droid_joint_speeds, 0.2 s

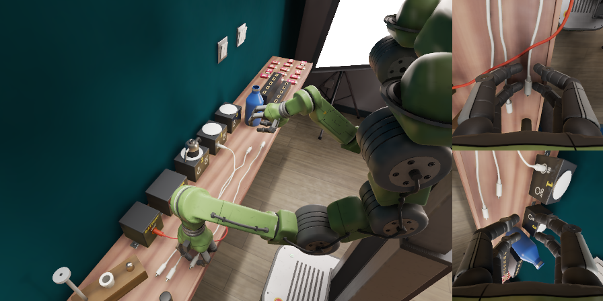R joints -16 -37 37 126 124 106 147, 444 -192 149, 67 -20 -71, 74 22 64, 25, tips 18 -21 147, 18 20 147, -18 21 147, -18 -21 147. L joints 20 -19 54 73 126 140 106, 432 325 13, 0 0 -100, -100 0 0, 16, tips 19 17 145, 18 -16 145, -18 -15 145, -18 16 145. Torso joints 739. Base. Camera 214 621 766, 30 -67 -68, -91 -42 2

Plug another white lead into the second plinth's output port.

[0.00, 0.00, 0.00, 0.00, 0.00, 0.00, 0.00, 0.80, 0.000, 0.000, 0.000, 0.000, 0.000, 0.000, 0.000, 0.000, 0.000, 0.000, 0.000, 0.000, 0.01, 0.02, -0.04, 0.00, 0.03, -0.04, 0.02, 1.00, 0.000, -0.080, -0.041, 0.000, 0.105, -0.065, 0.000, 0.107, -0.067, 0.000, -0.111, -0.067, 0.000, 0.000, 0.000, 0.00]
